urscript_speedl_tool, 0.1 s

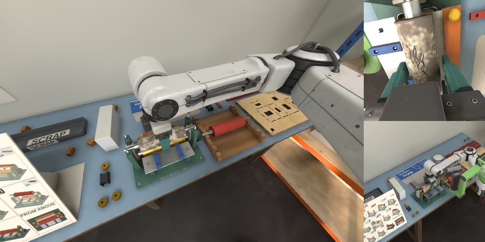R -68 362 228, 0 100 0, -39 0 92, 63. Base. Head -25 50. Camera 474, 0 76 64, 100 0 0

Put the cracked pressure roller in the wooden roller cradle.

speedl(in_tool([0.000, 0.000, 0.000, 0.00, 0.00, 0.00]), a=5)
rq_move(192)
set_base([0.000, 0.000, 0.00])
set_head([0.00, 0.00])
